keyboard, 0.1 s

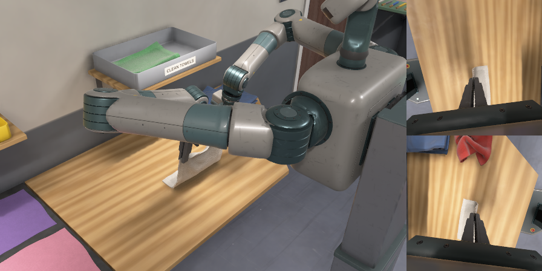R 68 850 1270, -16 98 15, 72 22 -66, 4. L -69 851 1120, -16 98 14, -71 -21 67, 4. Base. Camera 1015, 0 56 83, 100 0 0

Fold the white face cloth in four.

R> d9 f11 s7 k1 x4 L> d8 f10 s8 k1 l1 x4
